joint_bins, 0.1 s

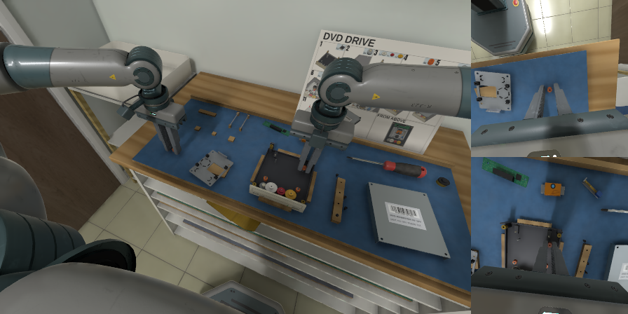R joints 97 19 -99 108 -86 82 -91, 529 -12 44, 0 0 -100, -1 -100 0, 10. L joints 102 72 -107 128 -91 83 -126, 452 383 30, 0 0 -100, 2 100 0, 24. Torso joints 590. Camera 126 32 510, 59 25 -77, 39 -92 0

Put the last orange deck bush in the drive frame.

127 128 128 129 127 128 128 0 128 128 128 128 128 128 128 0 128
